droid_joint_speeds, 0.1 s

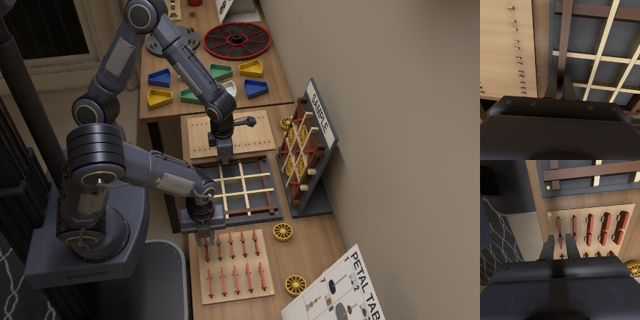R joints 0 20 6 128 -35 39 -56, 342 -197 53, 0 1 -100, 100 0 0, 22. L joints -19 38 0 108 -32 47 44, 427 104 49, 1 7 -100, 0 -100 -7, 11. Torso joints 433. Base. Camera 372 -904 1073, 7 69 -72, 99 -13 -3

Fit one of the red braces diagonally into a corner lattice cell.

[0.00, 0.08, -0.04, 0.02, -0.07, -0.09, 0.05, 0.80, 0.00, 0.04, -0.01, -0.01, -0.01, -0.03, 0.01, 1.00, -0.001, 0.000, 0.000, 0.00]
